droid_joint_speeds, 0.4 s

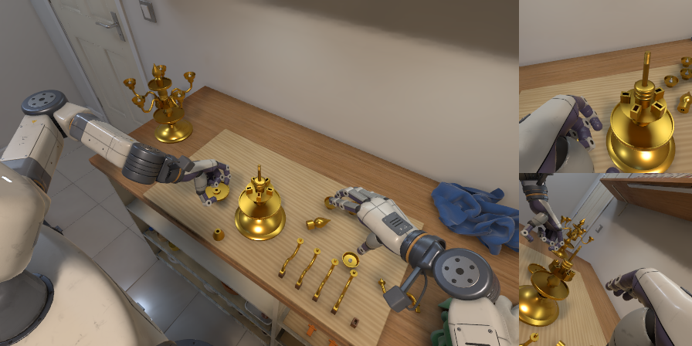R joints 59 79 -51 109 138 -49 -55, 497 -246 1090, 22 49 -85, 34 77 53, 96, tips 15 -12 123, 21 106 124, 4 106 125, -13 107 122, -28 104 102. L joints 92 51 -92 140 47 -73 116, 446 70 1016, 9 -48 -87, -98 -17 -1, 31, tips 16 -15 108, 16 -78 109, 6 -43 74, -10 -40 66, -21 -39 60. Torso joints 675. Base. Camera 131 -288 1603, 54 40 -74, 59 -81 -1

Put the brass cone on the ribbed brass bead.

[0.01, 0.00, 0.00, 0.00, -0.01, -0.01, 0.02, 0.00, 0.000, 0.000, 0.000, 0.000, 0.000, 0.000, 0.000, 0.000, 0.000, 0.000, 0.000, 0.000, 0.000, 0.000, 0.000, -0.25, 0.39, -0.38, -0.05, -0.24, 0.85, -0.77, 0.78, 0.000, -0.013, 0.002, 0.002, 0.023, -0.014, 0.000, 0.000, -0.007, 0.000, 0.000, -0.006, 0.000, 0.001, -0.004, -0.006, 0.000, 0.000, 0.000]
